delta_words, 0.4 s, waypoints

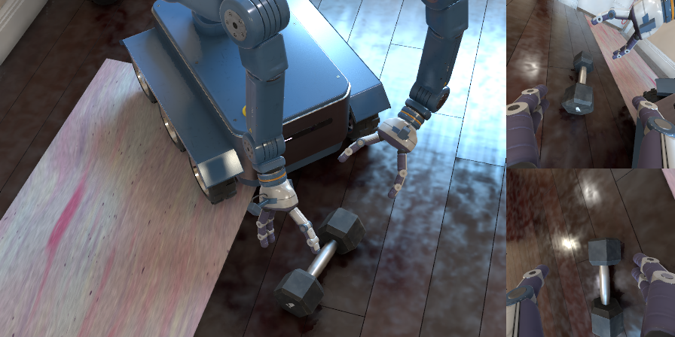R -7 1383 872, 20 83 -52, -73 48 48, 123, tips 0 -71 145, 12 70 147, -12 70 147. L 181 1388 1054, -63 47 -62, -78 -35 52, 124, tips 0 71 146, 12 -70 147, -12 -70 147. Camera 1575, -5 79 62, 100 6 0

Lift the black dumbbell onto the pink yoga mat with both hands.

R right 7 down 93 near 19 close 1t500500500i500500500m500500500 L left 25 down 95 near 23 tipaway 0 close 1t500500500i500500500m500500500
